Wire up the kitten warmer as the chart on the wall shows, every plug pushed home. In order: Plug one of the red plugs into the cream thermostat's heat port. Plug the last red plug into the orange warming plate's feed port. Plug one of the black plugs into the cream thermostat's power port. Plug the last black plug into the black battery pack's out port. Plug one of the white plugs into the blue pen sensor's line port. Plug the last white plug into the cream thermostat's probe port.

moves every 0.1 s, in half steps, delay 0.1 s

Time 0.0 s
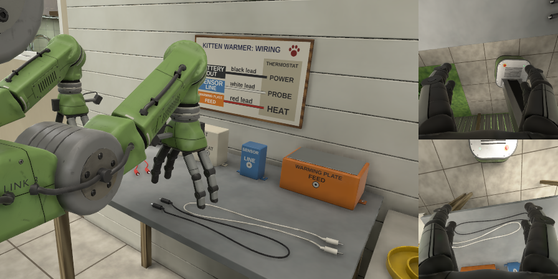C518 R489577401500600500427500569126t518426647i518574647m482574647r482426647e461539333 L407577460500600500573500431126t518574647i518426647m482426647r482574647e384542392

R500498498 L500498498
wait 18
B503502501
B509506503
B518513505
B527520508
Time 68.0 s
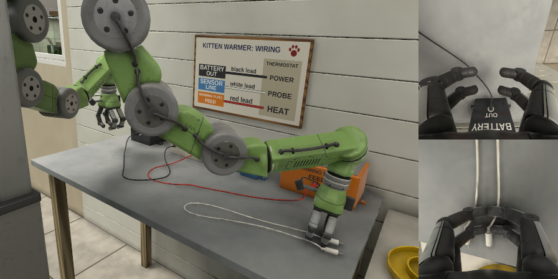C518 R573619419482598495540512591000t518493631i518506632m482510629r482490631e508557408 L402593559501600501422500563034t518525630i518475631m482475631r482525631e385553487

Rt500506499
Rt500506498
Rt500503496i500493495m500499500r500503498
Rt500509493i500485490m500491496r500512494
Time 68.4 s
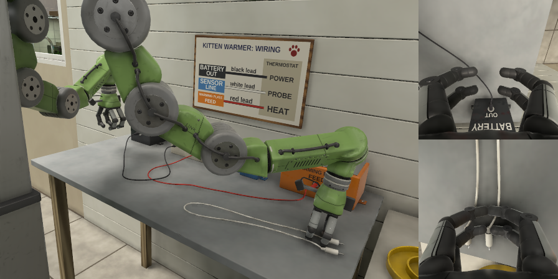C518 R573619419482598495540512591000t518494633i518506633m482510629r482489631e508557408 L402593559501600501422500563034t518525630i518475631m482475631r482525631e385553487

R496498499502500500500t500514488i500477482m500483490r500519488
R497490496504500499500t500518486i500473478m500478486r500523484
R497476496509502496500i500473477
R497466496513502493500i500474478
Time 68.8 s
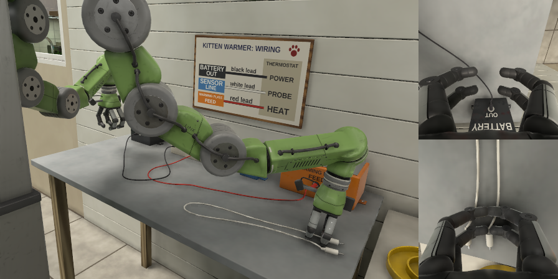C518 R573618419482598496540511591000t518495631i518504632m482509628r482493629e508557408 L402593559501600501422500563034t518525630i518475631m482475631r482525631e385553487

R496468499513502495500
R498476498511502496500
R500486498
hold
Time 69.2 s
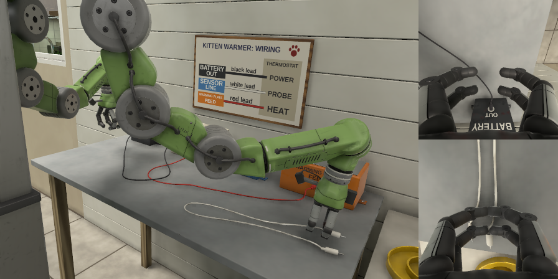C518 R573612419487599505541501591000t518495631i518504632m482508628r482493629e505558405 L402593559501600501422500563034t518525630i518475631m482475631r482525631e385553487

hold
hold
hold
R495488505
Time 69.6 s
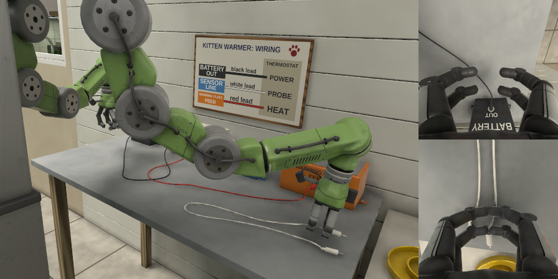C518 R573612419487599506541500591000t518495631i518504632m482508628r482493629e505558405 L402593559501600501422500563034t518525630i518475631m482475631r482525631e385553487

R491476516500498500500
R481464530500494500500
R468456547500486500500
R451460564500472498500
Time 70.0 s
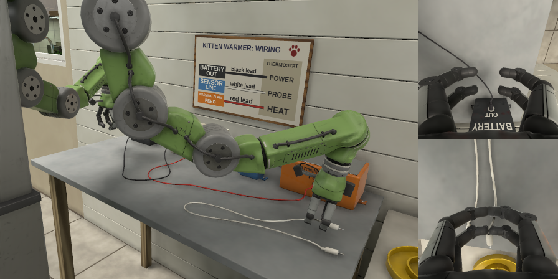C518 R571608423487599506540500592000t518495631i518504632m482509628r482493629e504557406 L402593559501600501422500563034t518525630i518475631m482475631r482525631e385553487

R437470575499460496500
R426482581499450496500
R421492585499444496500
R419498585499440496500
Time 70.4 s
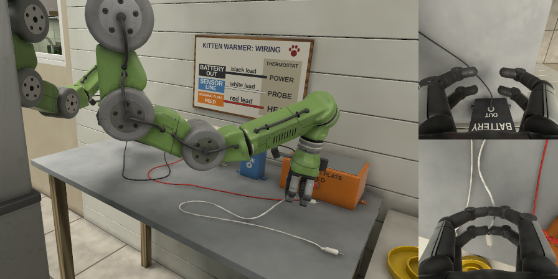C518 R559601438489599502513500599000t518495631i518504632m482509628r482493629e495556412 L402593559501600501422500563034t518525630i518475631m482475631r482525631e385553487

R419498585501438496500
R419498585504438497500
R417498585504440497500
R418498583504442497500
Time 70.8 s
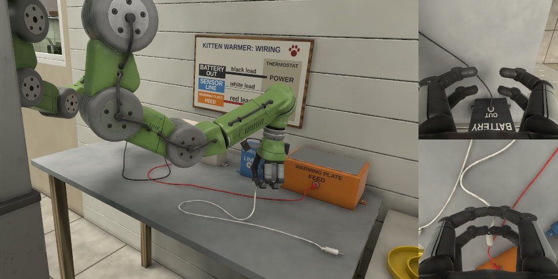C518 R542601457493600497468500595000t518495631i518504632m482509628r482493629e484557416 L402593559501600501422500563034t518525630i518475631m482475631r482525631e385553487

R422498582504442497500
R434504580504448497500e480488522 Le500502502
R451512575504456499500e489492527
R478522565504470499500e504500532
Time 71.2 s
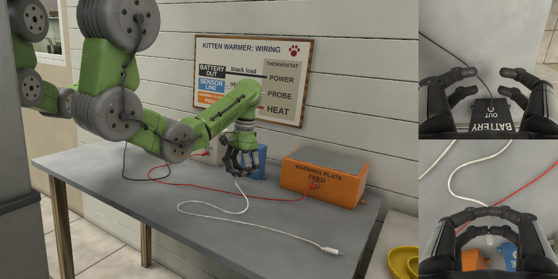C518 R526601475497600496432501573000t518495631i518504632m482509628r482493629e478557421 L402593559501600500423500563034t518525630i518475631m482475631r482525631e385553487

R501530557504482499500
R517526548
R525522536
R521512523
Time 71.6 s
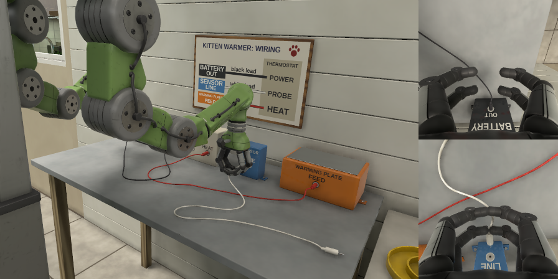C518 R524607488498600497421500561000t518495631i518504632m482509628r482493629e480557428 L402593559501600501422500563034t518525630i518475631m482475631r482525631e385553487

R512504512
R507498505
R504498499
hold
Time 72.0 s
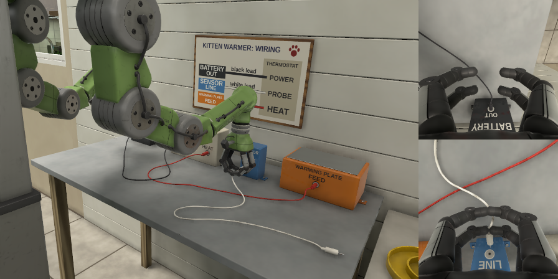C518 R527608492498600498421500562000t518495631i518504632m482509629r482493629e483556432 L402593559501600501422500563034t518525630i518475631m482475631r482525631e385553487

hold
hold
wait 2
R499498496
hold
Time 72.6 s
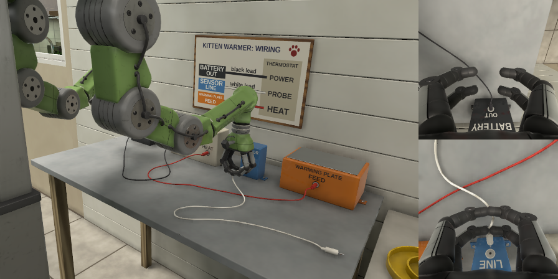C518 R527608492498600498421500562000t518495631i518504632m482509629r482493629e483556432 L402593559501600501422500563034t518525630i518475631m482475631r482525631e385553487

hold
hold
R502500502502500500500
R507500507504500497500
R510500510504500497500
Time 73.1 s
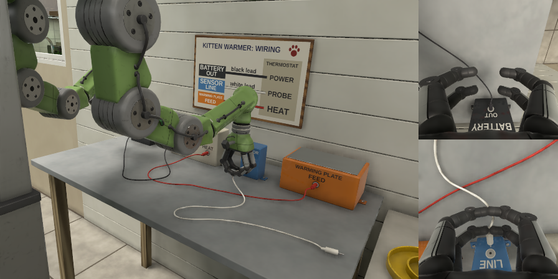C518 R528609493498600499421499562000t518495631i518504632m482509629r482493629e483556432 L402593559501600501422500563034t518525630i518475631m482475631r482525631e385553487

R512500510504500497500
R510498510504500497500
R508498511
R506498509
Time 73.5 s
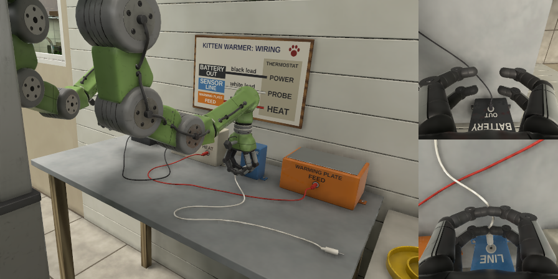C518 R530609495500600501421500562000t518495631i518504632m482509629r482493629e484556433 L402593559501600501422500563034t518525630i518475631m482475631r482525631e385553487

R505498507
R507498507
R508498509
R508496509
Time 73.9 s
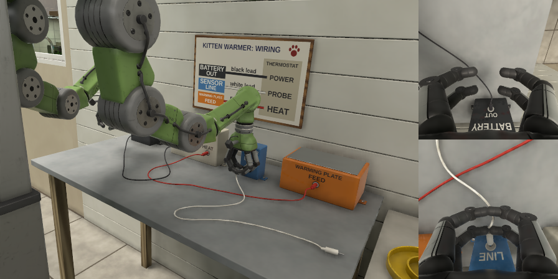C518 R531609497500600501421500562000t518495631i518504632m482509629r482493629e485556435 L401593559501600501422500563034t518525630i518475631m482475631r482525631e385553487

R505498507
R508496509
R508494511
R510494510502500498500
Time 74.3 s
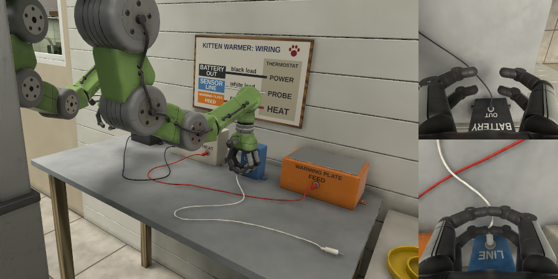C518 R532609498500600501422499562000t518495631i518504632m482509629r482493629e486555436 L401593559501600501423500563034t518525630i518475631m482475631r482525631e385553487

R510494510
R508494509
R508494509
R510494510
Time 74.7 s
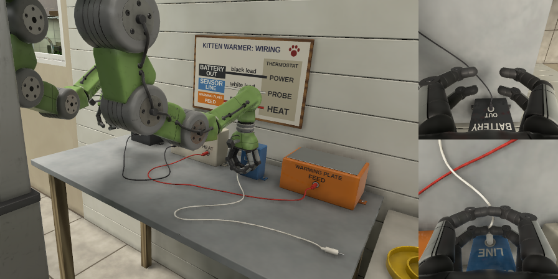C518 R532609499501600501422500562000t518495631i518504632m482509629r482493629e487555436 L401593559501600501423500563034t518525630i518475631m482475631r482525631e385553487

hold
R511494512
hold
hold
R502498502500500500500t500514488i500477481m500482487r500518487
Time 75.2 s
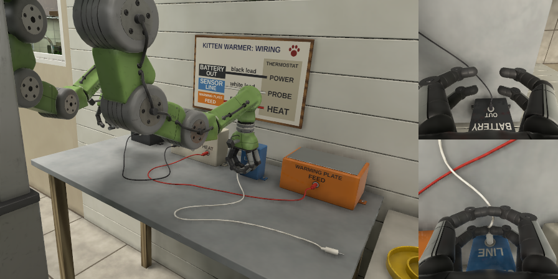C518 R533609499501600501422500562000t518495631i518504632m482509629r482493629e487554437 L401593559501600501423500563034t518525630i518475631m482475631r482525631e385553487

R502494500t500501495i500493491m500495495r500504495
Rt500486500i500513498m500510501r500488501
Rt500482501i500521500m500516502r500482502
Rt500483502i500520502m500518503r500481503
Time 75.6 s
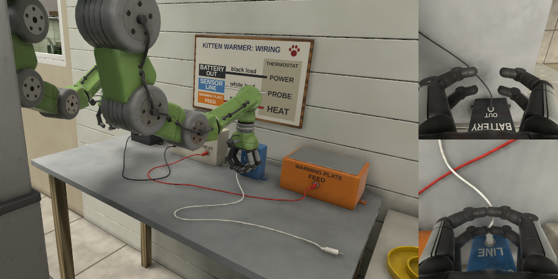C518 R532609499500600501422499562000t518492629i518505629m482510628r482491628e486555436 L402593559501600500422500563034t518525630i518475631m482475631r482525631e385553487

R502494502m500516503r500488502
R499494496m500505500r500496500
R497484494
R489470484m500498500r500501500
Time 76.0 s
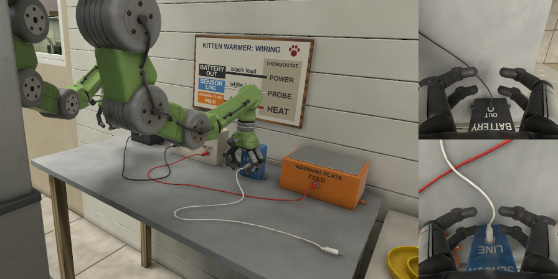C518 R533608499501600501422500562033t518475631i518524631m482527631r482474631e487554437 L402593559501600501422500563034t518525630i518475631m482475631r482525631e385553487

R482458471
R481454453500504500500
R484454436498512500500
R499466421496522503500
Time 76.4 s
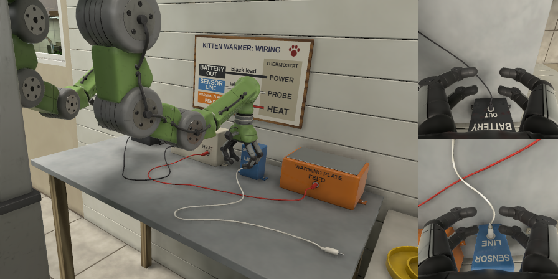C518 R530600494501600502422500563034t518475631i518525631m482526631r482475631e484554432 L401593559501600500422500563034t518525630i518475631m482475631r482525631e385553487

R519480409495532505500
R538494403495542505500
R548502401495548505500
R554504398495550507500e514492465 Le500502502
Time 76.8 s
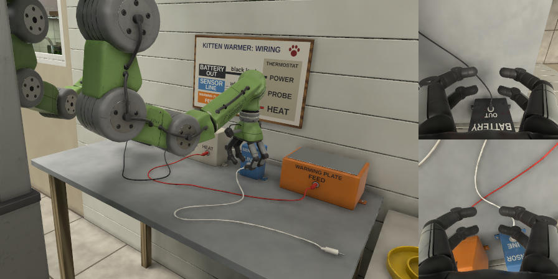C518 R533595475499600500438500579034t518475631i518525631m482525631r482475631e482554422 L401593559501600500422500563034t518525630i518475631m482475631r482525631e385553487

R555504396495550507500e516486466 Le500504502
R553504396495550507500
R554504398497550505500
R554504398497550505500
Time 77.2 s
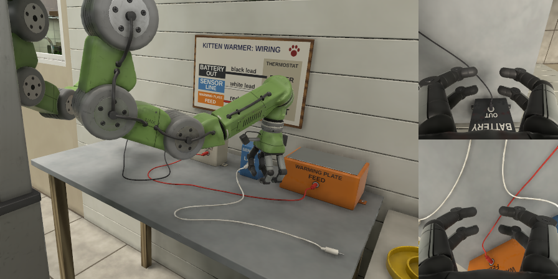C518 R545596454494600499471499596034t518475631i518525631m482525631r482475631e485552415 L402593559501600500422500563034t518525630i518475631m482475631r482525631e385554487

R554504398499550506500
R552504400499548506500
R552504400499548504500
R549508405499546504500
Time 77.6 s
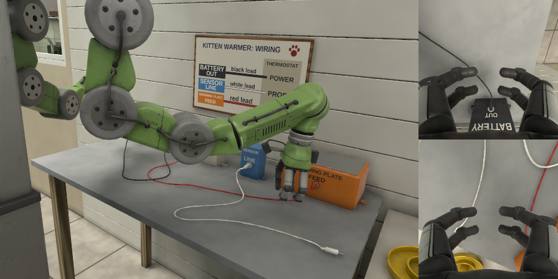C518 R556597432489599502508499600034t518475631i518525631m482525631r482475631e491552409 L402593559501600501422500563034t518525630i518475631m482475631r482525631e385554487

R543512416499540504500
R531520437500530502500
R520524457500520500500
R510522480500510500500
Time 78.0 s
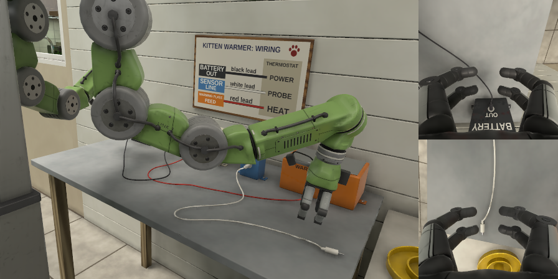C518 R565600415486599506537499593034t518475631i518525631m482525631r482475631e498553403 L402593559501600501422500563034t518525630i518475631m482475631r482525631e385554487

R501516494
R498508498
hold
R498498500500502498500
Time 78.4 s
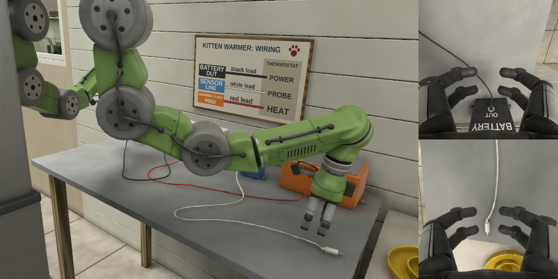C518 R567604412486599507541500591034t518475631i518525631m482525631r482475631e500555402 L402593559501600501422500563034t518525630i518475631m482475631r482525631e385554487

hold
R498500500500500500500
R498500498t500503500i500497500m500497500r500503500
R499508496500498500500t500505500i500495500m500495500r500505500
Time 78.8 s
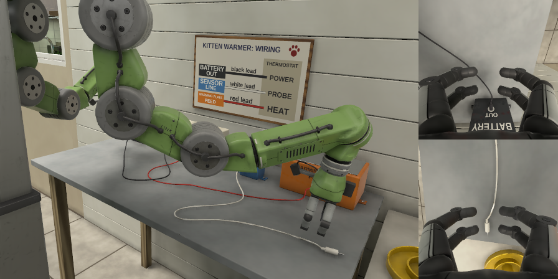C518 R567604412487599506542500591034t518475631i518525631m482525631r482475631e499555402 L402593559501600501422500563034t518525630i518475631m482475631r482525631e385554487

R501520494i500495500m500495500r500505500
R505538493500498500500t500503500i500495500m500495500r500505500
R508550490500496500500t500502500m500496500r500504500
R506552491t500502500
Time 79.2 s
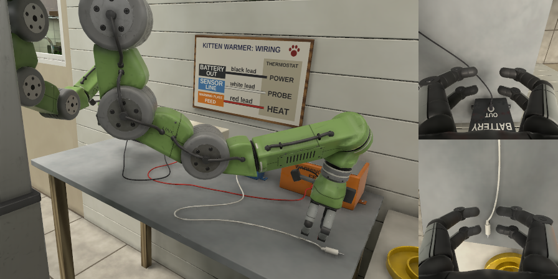C518 R568609411486599506540500591024t518479631i518520631m482520631r482480631e500557402 L402593559501600501422500563034t518525630i518475631m482475631r482525631e385554487

R503544493t500499499i500498499m500498499r500502499
R501528496t500503498i500492497m500493497r500507497
R498516498t500500499i500499500m500499500r500501500
Rt500503499i500495498m500495498r500505498
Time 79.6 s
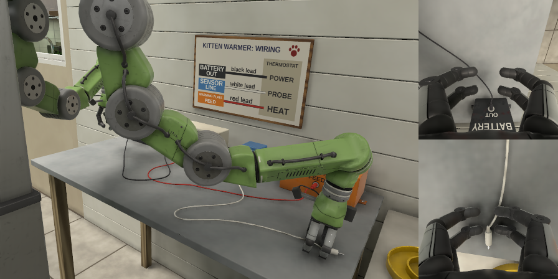C518 R569619410486599506539500592020t518481630i518516630m482517630r482484630e501560401 L402593559501600501422500563034t518525630i518475631m482475631r482525631e385554487

Rt500501501i500504501m500504502r500496502
Ri500503501
Rt500502501i500499501m500500502r500500502
Rt500505501i500496501m500497502r500503502
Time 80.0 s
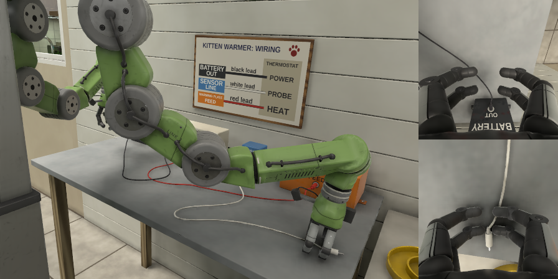C518 R569619410487599506539500592017t518483630i518516630m482515629r482486629e500560401 L402593559501600501422500563034t518525630i518475631m482475631r482525631e385554487

Rt500506500
R498504498t500505500i500495500m500496501r500504501
Rt500504500i500495500m500496501r500504501
Rt500503500i500495500m500496501r500504501
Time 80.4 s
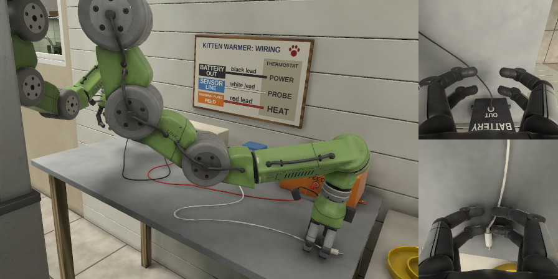C518 R569619410487599506539500592007t518488630i518512631m482512630r482488630e500560401 L402593559501600501422500563034t518525630i518475631m482475631r482525631e385554487

Rt500503500i500495500m500501501r500499501
Rt500504500i500495500m500501500
Rt500504500i500495500
Rt500504500i500495500
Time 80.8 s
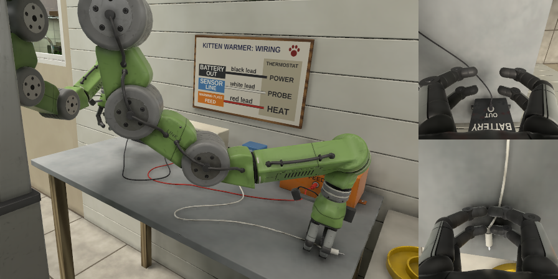C518 R569619410487599506539500592000t518492631i518506631m482510630r482490630e500560401 L402593559501600501422500563034t518525630i518475631m482475631r482525631e385554487

Rt500505499i500494499r500499501
Rt500505499
Rt500506498
Rt500503497i500494496m500498500r500502500
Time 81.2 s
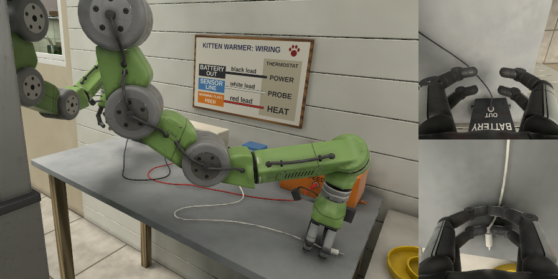C518 R569619410487599506539500592000t518494633i518506633m482511629r482490629e500560401 L402593559501600501422500563034t518525630i518475631m482475631r482525631e385554487

Rt500508493i500486490m500490495r500510495
R498498498t500514488i500478482m500482489r500518489
R498490498t500518485i500473477m500478484r500522484
R498476500t500517486i500473478m500479485r500521485
R498468500t500517487i500474479
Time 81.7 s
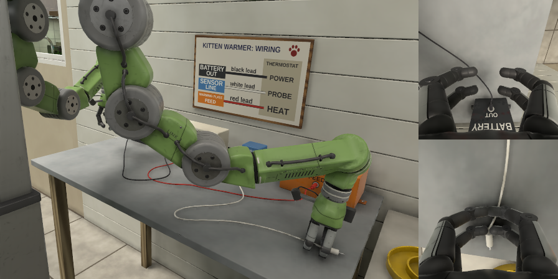C518 R569618410487599506539500592000t518495631i518505631m482508629r482492628e500560401 L402593559501600501422500563034t518525630i518475631m482475631r482525631e385554487

R498468498r500520486
R498476498
R498486500
hold
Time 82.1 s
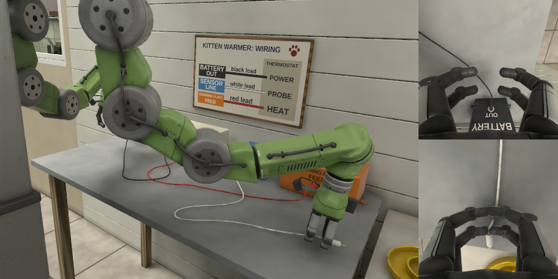C518 R569613410487599506539500592000t518495630i518505631m482508628r482492628e501558401 L402593559501600501422500563034t518525630i518475631m482475631r482525631e385554487

R500498498
hold
hold
R493486505
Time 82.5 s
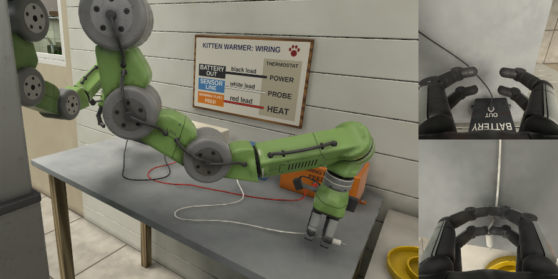C518 R569612410486599506539500592000t518495630i518505631m482508628r482492628e501558401 L402593559501600501422500563034t518525630i518475631m482475631r482525631e385554487

R489474514500498500500
R477464531500496500500
R464456548500492500500
R449460565498486500500
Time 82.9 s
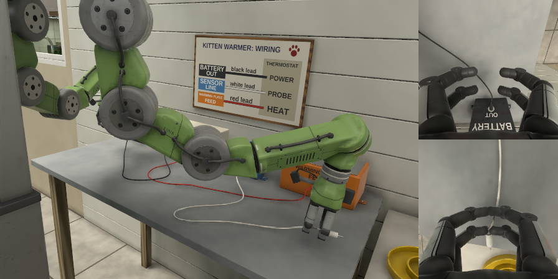C518 R567608413487599506538500593000t518495630i518505631m482508628r482492628e499557403 L402593559501600501422500563034t518525630i518475631m482475631r482525631e385554487

R438470579498478500500
R428482589500472500500
R424492594500470500500
R425498598500468500500
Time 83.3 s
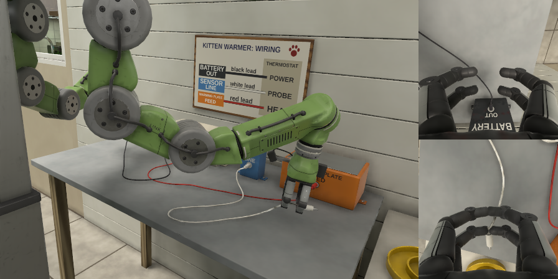C518 R555601430487599503524500597000t518495630i518505631m482508628r482492628e490556408 L402593559501600501422500563034t518525630i518475631m482475631r482525631e385554487

R428500600502468500500
R427500598502468500500
R425500598502468500500
R420500595502470500500
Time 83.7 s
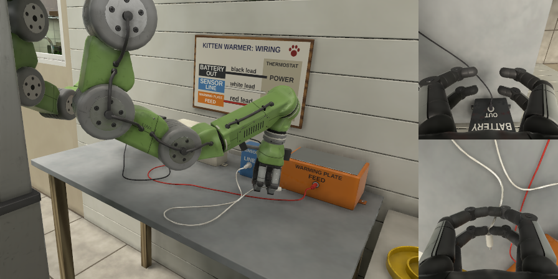C518 R539601451488599499500501600000t518495630i518505631m482508628r482492628e482557413 L402593559501600501422500563034t518525630i518475631m482475631r482525631e385554487

R417500587502470500500
R410498581502470500500
R405498575502470500500
R401498570502470500500
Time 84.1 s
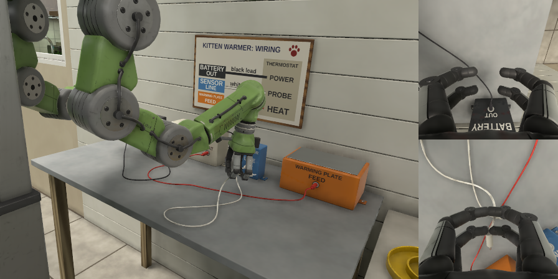C518 R522601470490599497478501597000t518495630i518505631m482508628r482492628e477558418 L402593559501600501422500563034t518525630i518475631m482475631r482525631e385554487

R401498566502470500500
R403498570502468500500
R404498573504468499500
R407498577504468499500
